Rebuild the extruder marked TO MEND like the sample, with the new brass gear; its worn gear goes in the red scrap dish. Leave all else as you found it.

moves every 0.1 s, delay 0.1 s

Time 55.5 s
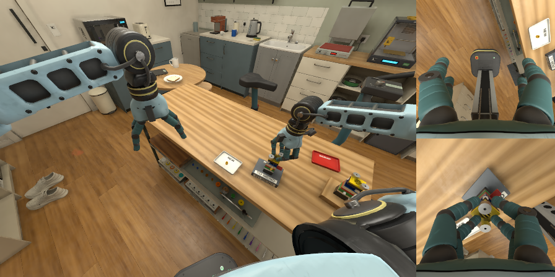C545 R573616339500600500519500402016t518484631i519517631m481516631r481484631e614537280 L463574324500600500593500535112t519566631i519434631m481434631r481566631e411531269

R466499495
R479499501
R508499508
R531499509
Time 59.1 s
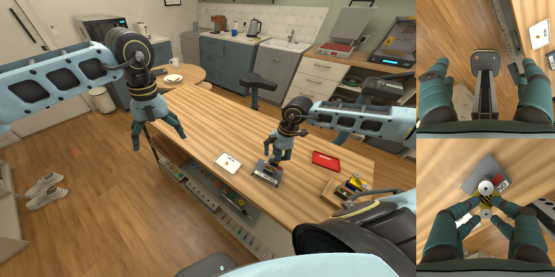C545 R566616340500600500519500402016t518484631i519516631m481516631r481484631e614542283 L463574324500600500593500535112t519566631i519434631m481434631r481566631e411531269

R532499507
R522499505
Ri500496499
hold
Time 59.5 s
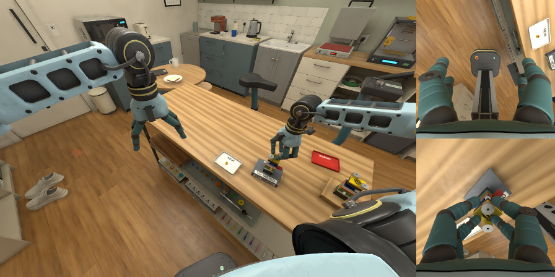C545 R574616342500600500519500402016t518484631i519517631m481516631r481484631e613537281 L463574324500600500593500535112t519566631i519434631m481434631r481566631e411531269

Ri500499500
hold
hold
hold
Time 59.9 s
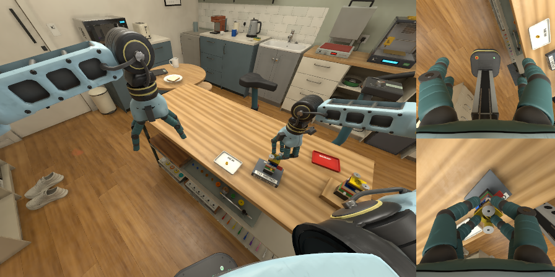C545 R574616342500600500519500402015t518484631i519516631m481516631r481484631e614536281 L463574324500600500593500535112t519566631i519434631m481434631r481566631e411531269

R500499496t500492500i500508500m500507500r500492500
R500499493
R497498493r500494500
R493498494
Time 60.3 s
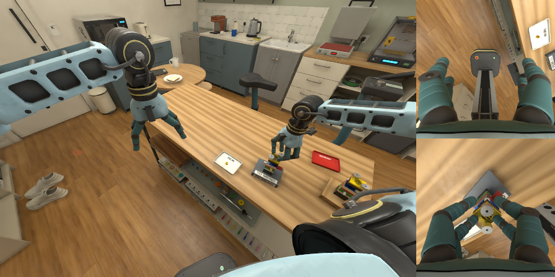C545 R574616341500600500519500402029t518477631i519522631m481522631r481477631e613535280 L463574324500600500593500535112t519566631i519434631m481434631r481566631e411531269

R484499494
R475500494
R469499493
R467499493
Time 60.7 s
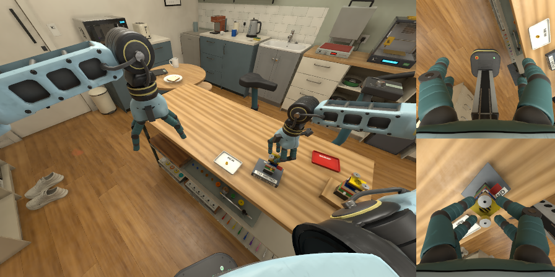C545 R568616339500600500519500402031t518476631i519524631m481523631r481477631e614539282 L463574324500600500593500535112t519566631i519434631m481434631r481566631e411531269

R472499493
R479499495
R487499496
hold
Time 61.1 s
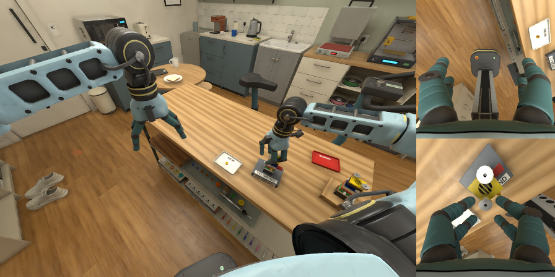C545 R560616338500600500519500402031t518476631i519524631m481523631r481477631e614550285 L463574324500600500593500535112t519566631i519434631m481434631r481566631e411531269

hold
Rt500505500i500495500m500495500r500505500
hold
Rt500505500i500495500m500495500r500506500
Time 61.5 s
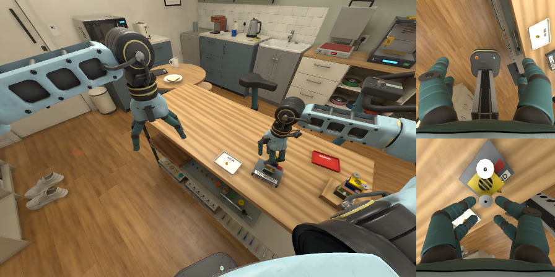C545 R559616338500600500519500402025t518480631i519521631m481520631r481480631e614552285 L463574324500600500593500535112t519566631i519434631m481434631r481566631e411531269

Rt500505500i500495500m500495500r500505500
Rt500503499i500494498m500495498r500505498
Rt500506498i500489497m500490497r500510497
R500498498t500508497i500486495m500488495r500512495
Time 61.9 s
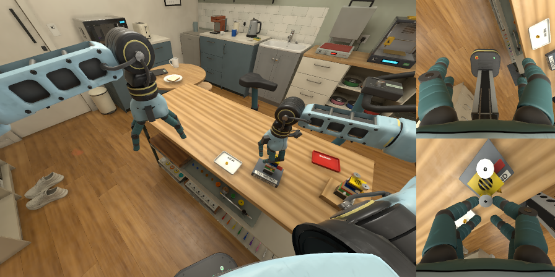C545 R559616338500600500519500402018t518483631i519517631m481514630r481486630e614552285 L463574324500600500593500536112t519566631i519434631m481434631r481566631e411531269

R500490498i500487495
R500481499t500509497i500487495r500506497
R499478501r500504499
R499481504m500497499
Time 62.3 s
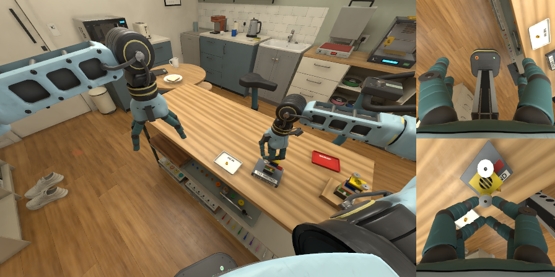C545 R559612338500600500519500402016t518484630i519516631m481507627r481494627e614550285 L463574324500600500593500535112t519566631i519434631m481434631r481566631e411531269

R497495511r500503499
R494510520
R489527528
R485539535
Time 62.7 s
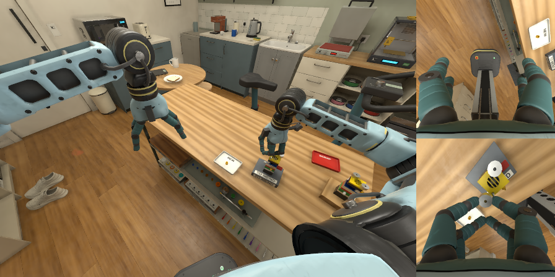C545 R558613344499600500519500402016t518484630i519516631m481507627r481494628e610569289 L463574324500600500593500535112t519566631i519434631m481434631r481566631e411531269

R484548537
R484553537
R486555534
R487555531
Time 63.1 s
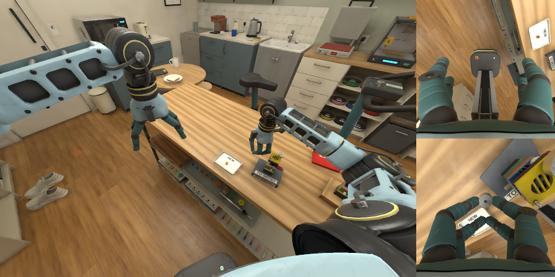C545 R554629355500600499519499402016t518484630i519516631m481507627r481494628e600583295 L463574324500600500593500536112t519566631i519434631m481434631r481566631e411531269

R490549524
R492542517
R495531511
R498523506t500507498i500488496m500497500
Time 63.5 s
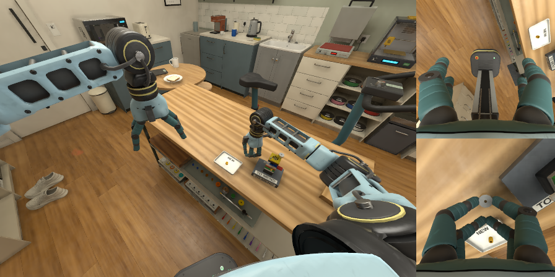C545 R551643362500600499519499402016t518484630i519516631m481507627r481494628e592589298 L464574324500600500593500535112t519566631i519434631m481434631r481566631e411531269

R499515503
R499510501
R499506500i500489496m500498499r500501500
Rt500506498i500490496m500499499
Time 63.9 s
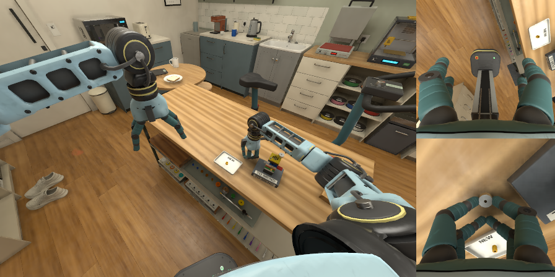C545 R551648364500600500519500402016t518484631i519516631m481507628r481494628e591590298 L464574324500600500593500535112t519566631i519434631m481434631r481566631e411531269

Ri500491497m500501500r500499500
Rt500505498i500492497r500499500
Rm500501500
Ri500491497
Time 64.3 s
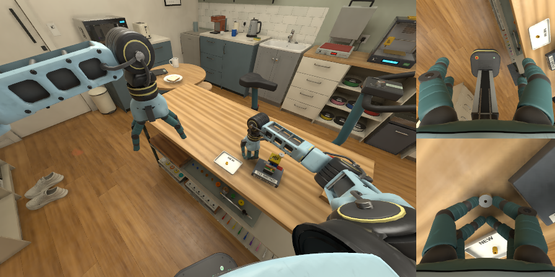C545 R551648364500600500519500402017t518483630i519517631m481508628r481492628e591590298 L464574324500600500593500535112t519566631i519434631m481434631r481566631e411531269

Rt500505499i500492498m500499500r500501500
Rt500502500i500497499m500499500
Rt500499500i500501500m500501500r500499500
Rt500497500i500503500m500504500r500496500
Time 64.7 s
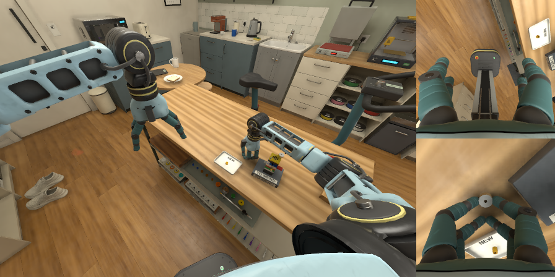C545 R551648364500600500519500402019t518483631i519518631m481508628r481492628e591590298 L464574324500600500593500535112t519566631i519434631m481434631r481566631e411531269

Rt500495499i500505499m500506500r500494500
Rt500493500i500506500m500511502r500489502
Rt500496500i500504500m500511502r500489502
Rm500509502r500491502
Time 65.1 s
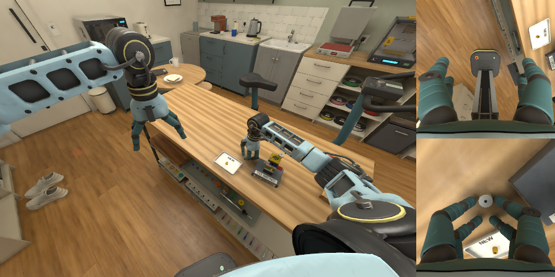C545 R551648364500600500519500402030t518476631i519523631m481517630r481483630e591590298 L464574324500600500593500535112t519566631i519434631m481434631r481566631e411531269

Rr500494501
Rm500503501
R500497498r500498501
R500488498
R500476498m500501500
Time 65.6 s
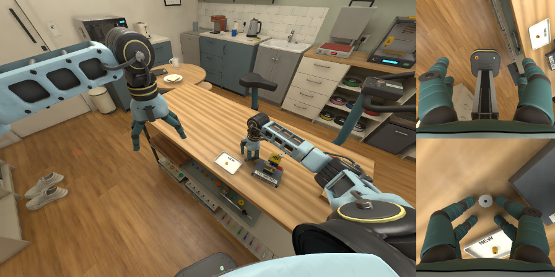C545 R551648364500600500519500402031t518476631i519523631m481523631r481477631e591590298 L464574324500600500593500535112t519566631i519434631m481434631r481566631e411531269

R502459496
R505446492e511486501
R511439485e517482497
R517438477e524478491
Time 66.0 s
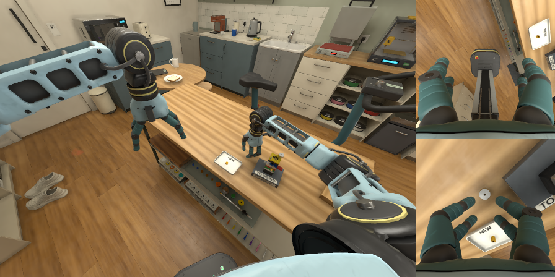C545 R551635362500600501519501402031t518476631i519523631m481523631r481477631e595585298 L464574324500600500593500535112t519566631i519434631m481434631r481566631e411531269

R524442468e535465484
R531448461e543449476
R534460457499501500500
R533469456499500500500
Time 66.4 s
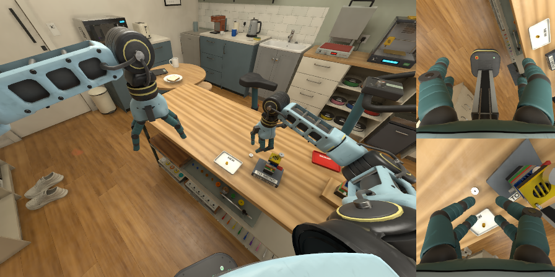C545 R559617353500600501519501402031t518476631i519523631m481523631r481477631e608571291 L464574324500600500593500535112t519566631i519434631m481434631r481566631e411530269

R528480460e525393466
R521487466e510404471
R515494475e501436479
hold
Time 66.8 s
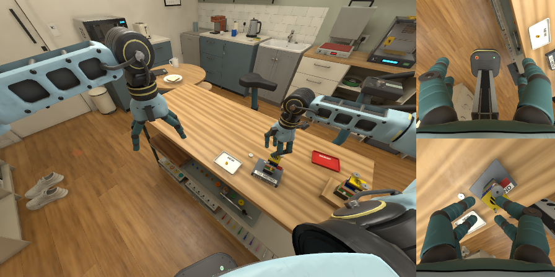C545 R568611342501600501519501402030t518476631i519523631m481523631r481477631e614541281 L463574324500600500593500535112t519566631i519434631m481434631r481566631e411531269

hold
hold
R501499498
R500499498
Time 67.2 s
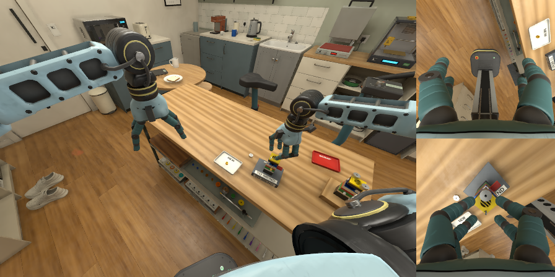C545 R570611340500600501519501402031t518476631i519523631m481523631r481477631e614537280 L463574324500600500593500535112t519566631i519434631m481434631r481566631e411531269

hold
R499503498
R500509498
R500513498499500500500
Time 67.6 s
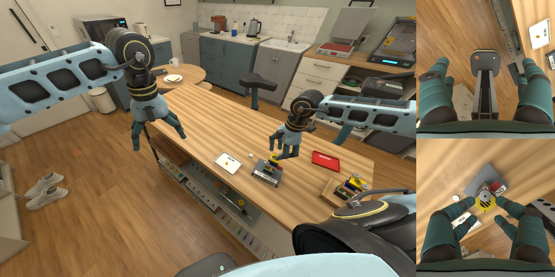C545 R570612339500600500519500402031t518476631i519523631m481523631r481477631e614537280 L463574324500600500593500535112t519566631i519434631m481434631r481566631e411531269

R500514499
R500510499
hold
hold
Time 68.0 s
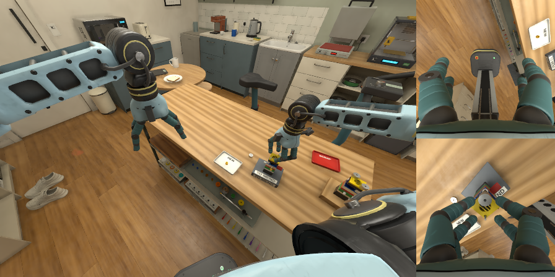C545 R570616339500600499519499402031t518476631i519523631m481523631r481477631e614540281 L463574324500600500593500535112t519566631i519434631m481434631r481566631e411531269

Ri500499500m500499500r500502500
Rt500504501i500495500m500495500r500505500
Rr500505500
Rt500504500i500495500m500495500r500505500
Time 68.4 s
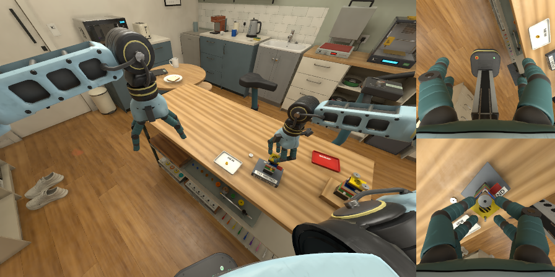C545 R570616339500600499519499402025t518479631i519520631m481520631r481480631e614540281 L463574324500600500593500536112t519566631i519434631m481434631r481566631e411531269

Rt500505500i500496500m500495500r500504500
Rt500504499i500495499m500495499r500505499
Rt500507498i500491497m500491497r500510497
Rt500509497i500487495m500489496r500512495
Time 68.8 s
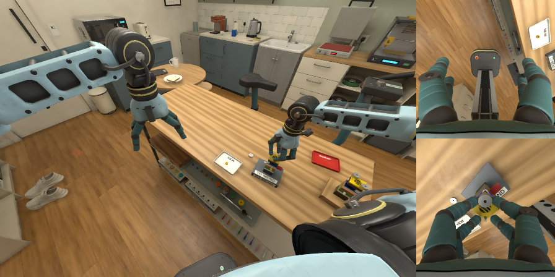C545 R570616339500600499519499402018t518483631i519517631m481514630r481486630e614540281 L463574324500600500593500535112t519566631i519434631m481434631r481566631e411531269

Rt500508497m500491496
R499494498t500509497i500486495m500493497r500507497
R500485498m500496499
R502478498
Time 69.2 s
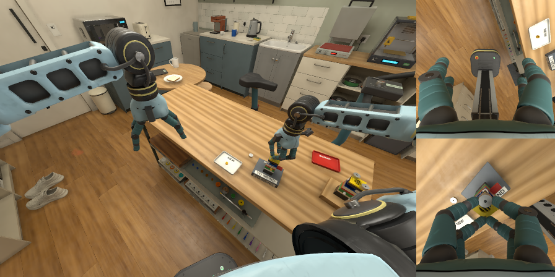C545 R570615339500600499519499402017t518483631i519516630m481507627r481494627e614539280 L463574324500600500593500535112t519566631i519434631m481434631r481566631e411531269

R504476499t500507498i500489497m500499500r500501500
R513485500t500505499i500493498m500503501r500497501
R524500501t500503499i500495498m500504501r500496501
R535517503m500504501r500496501
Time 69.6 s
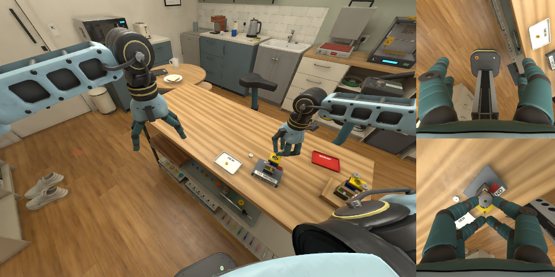C545 R574610340500600500519500402018t518483631i519517631m481509628r481492628e614535278 L463574324500600500593500536112t519566631i519434631m481434631r481566631e411531269

R542532503i500494498r500497501
R544543503t500504499i500493498m500500501r500500501
R542550502t500505499i500491498m500498500r500502500
R536555502t500506498i500490497m500496499r500504499
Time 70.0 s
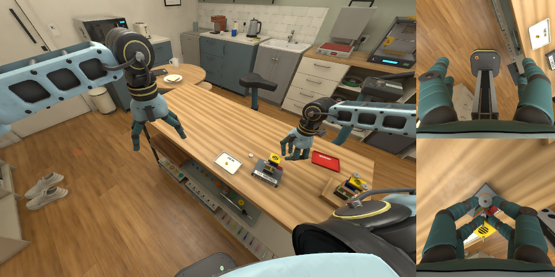C545 R587622341499600499519499402018t518483631i519517631m481511629r481490629e614535277 L463574324500600500593500536112t519566631i519434631m481434631r481566631e411531269

R529558501t500507498i500489496m500495498r500505498
R520555500
R512548499m500498499r500502499
R505537498t500506498i500491497m500501500r500499500
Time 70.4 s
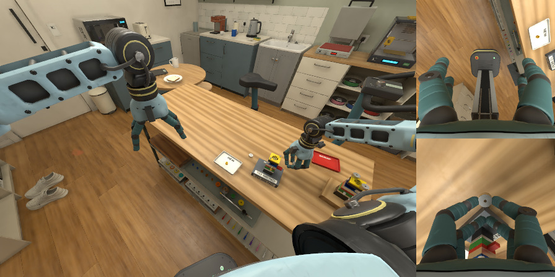C545 R595639342499600499519499402017t518483631i519516631m481508628r481493628e615543281 L463574324500600500593500535112t519566631i519434631m481434631r481566631e411531269

R501527498i500492497
R499518498t500505499i500493498m500502501r500499501
R499512499t500504499i500494498m500502501r500498501
R499507499t500503499i500495498m500503501r500497501
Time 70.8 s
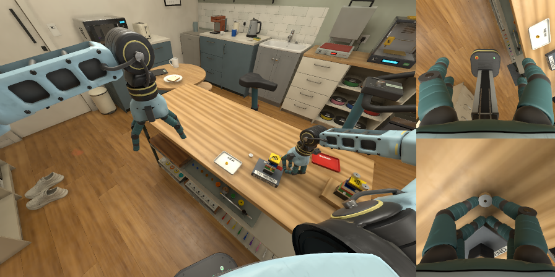C545 R595647342500600499519499402017t518483631i519517631m481509629r481492629e615548282 L463574324500600500593500535112t519566631i519434631m481434631r481566631e411531269

R500504499
hold
hold
hold
Rt500502499i500497499
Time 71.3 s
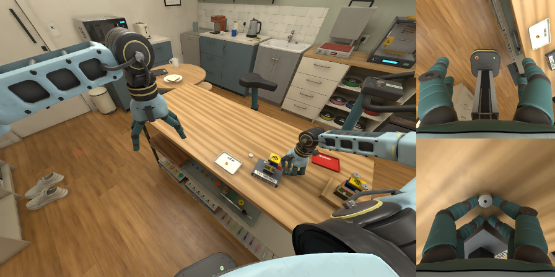C545 R595648342500600500519500402019t518482631i519518631m481511629r481490629e615549283 L463574324500600500593500535112t519566631i519434631m481434631r481566631e411531269

Rt500499500i500501500
Rt500497500i500502500m500502500r500498500
Rt500496500i500504500m500505500r500495500
Rt500494500i500506500m500509501r500490501
Rt500496500i500504500m500509501r500490501
Rt500498500m500507501r500492501
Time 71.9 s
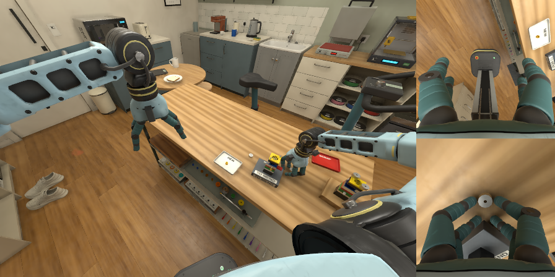C545 R595648342500600500519500402030t518477631i519523631m481519630r481482630e615549282 L463574324500600500593500535112t519566631i519434631m481434631r481566631e411531269

Ri500501500r500495501
Rm500503501
hold
R499492499
R499482499t500499500i500502500m500502500r500498500
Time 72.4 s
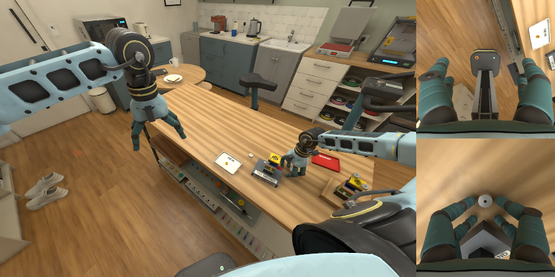C545 R595648342500600500519500402031t518476631i519523631m481523631r481477631e615549282 L463574324500600500593500535112t519566631i519434631m481434631r481566631e411531269

R497467499500502500500t500490500i500511500m500511500r500489500
R493452498500506500500
R487444497500511500500
R480444496500517500500
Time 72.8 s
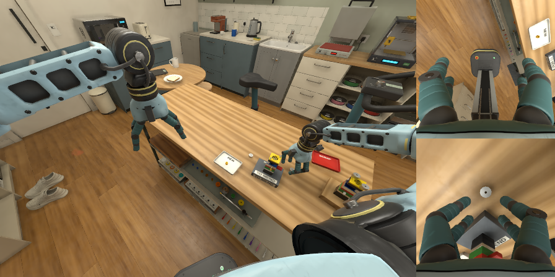C545 R594635342500600500513500401049t518467631i519533631m481532631r481468631e615540280 L463574324500600500593500535112t519566631i519434631m481434631r481566631e411531269

R475449496500521500500
R473456495500524500500
R472463496500525500500
R471469495500525500500
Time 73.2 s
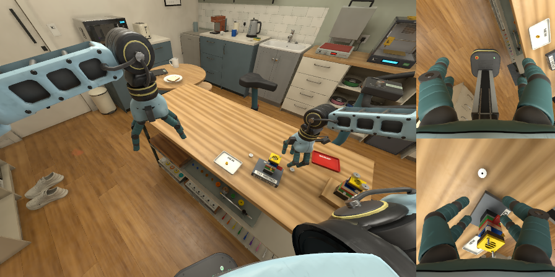C545 R586621341501600501489501401051t518467631i519534631m481534631r481467631e614533277 L463574324500600500593500535112t519566631i519434631m481434631r481566631e411531269

R471473496500524501500
R471477496500524501500
R472481496500524501500
R473486496500524500500
